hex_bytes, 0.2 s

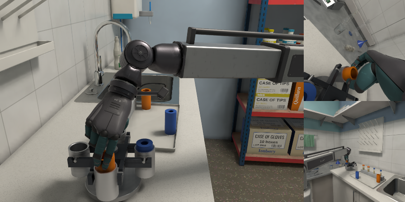R -103 322 489, -31 95 5, -16 0 -99, 34, tips 16 22 122, 24 71 123, 6 71 123, -8 29 64, -17 31 56. Base. Camera 465, 0 37 93, 100 0 0

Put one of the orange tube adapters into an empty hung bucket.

8237FB860800800800C8C800800800800800800800800800800800800800800800800800800
